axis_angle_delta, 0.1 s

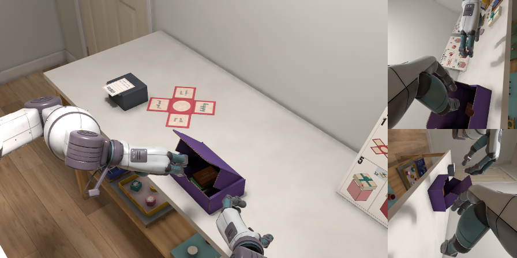R 709 -266 134, 81 14 -57, -4 98 18, 85, tips 21 5 153, 30 110 155, 6 110 154. L 634 -29 183, 64 12 -76, -58 72 -37, 20, tips 21 -37 153, 30 -78 155, 6 -78 154. Base. Camera 156 -718 1034, 48 60 -64, 78 -63 0

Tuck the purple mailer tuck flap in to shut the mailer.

right position: 0.5 -3.2 0.3; rotation: 0.21 0.70 0.68 3.7; gripper: 8.5; thumb: 0.0 0.0 0.0; index: 0.0 0.0 0.0; middle: 0.0 0.1 0.0
left position: 0.3 -0.8 1.7; rotation: -0.64 0.02 0.77 7.8; gripper: 2.0; thumb: 0.0 0.0 0.0; index: 0.1 0.0 0.0
base: 0.0 0.0 0.0
